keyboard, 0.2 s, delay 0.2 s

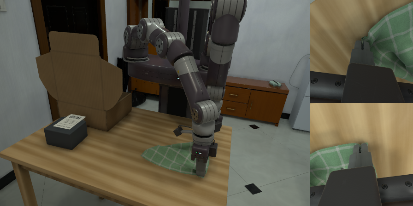R 176 495 554, 8 100 -3, -40 0 -92, 2. L 219 475 690, 0 100 0, -85 0 -52, 2. Base. Camera 510, 2 41 91, 100 -4 0

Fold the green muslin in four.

R> a7 r14 w2 e2 z2 L> a2 r11 s2 k1
